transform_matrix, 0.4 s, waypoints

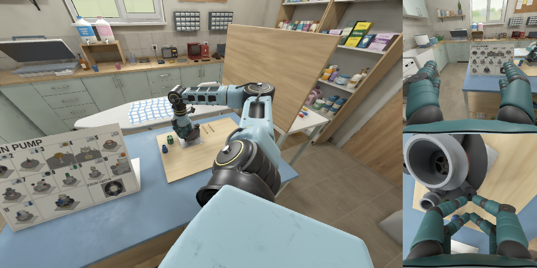R 388 -505 951, 1 -2 -100, -96 29 -1, 7, tips 16 -11 129, 19 12 129, -19 6 128, -19 -5 128. L 367 367 1200, 78 -63 -7, -63 -77 -6, 112, tips 19 66 131, 19 -66 131, -19 -66 131, -19 66 131. Base. Head -65 42. Camera 84 -69 1423, 31 -68 -67, -91 -42 0
right matrix: -0.288 -0.958 0.006 0.388 -0.958 0.288 -0.016 -0.505 0.014 -0.010 -1.000 0.951; gripper: 0.007; thumb: 0.016 -0.011 0.129; index: 0.019 0.012 0.129; middle: -0.019 0.006 0.128; ring: -0.019 -0.005 0.128
left matrix: 0.014 -0.630 0.776 0.367 -0.090 -0.774 -0.627 0.367 0.996 -0.061 -0.067 1.200; gripper: 0.112; thumb: 0.019 0.066 0.131; index: 0.019 -0.066 0.131; middle: -0.019 -0.066 0.131; ring: -0.019 0.066 0.131
base: 0.000 0.000 0.000
head: -1.141 0.736

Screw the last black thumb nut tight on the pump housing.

right matrix: -0.299 -0.954 -0.003 0.387 -0.954 0.299 0.001 -0.508 0.000 0.003 -1.000 0.951; gripper: 0.000; thumb: 0.017 -0.008 0.129; index: 0.019 0.006 0.128; middle: -0.019 0.005 0.128; ring: -0.019 -0.005 0.127
left matrix: 0.015 -0.631 0.776 0.369 -0.094 -0.773 -0.627 0.363 0.995 -0.064 -0.070 1.201
